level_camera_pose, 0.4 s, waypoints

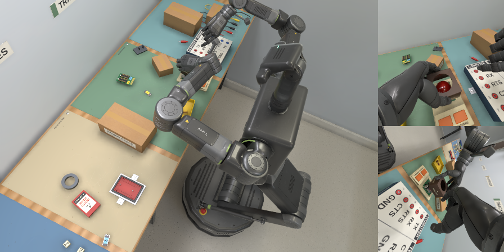R 191 899 1023, -47 87 17, -34 0 -94, 47, tips 15 4 124, 14 89 126, 6 44 74, -10 40 66, -21 40 59. L 127 949 894, 18 87 46, 94 0 -35, 72, tips 15 -5 124, 21 -92 126, 4 -92 125, -13 -92 121, -27 -90 109. Base. Camera 1041, 10 86 50, 99 -12 0
R548725506453587517466500406047t500500500i500500500m500500500r500500500l500500500 L532737473518587546594500465072t500500500i500500500m500500500r500500500l500500500 B500500500

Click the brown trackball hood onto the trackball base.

Rl500500499 L532746473518587547594500465057t503441481i500535496m501520497r500509500l501499500
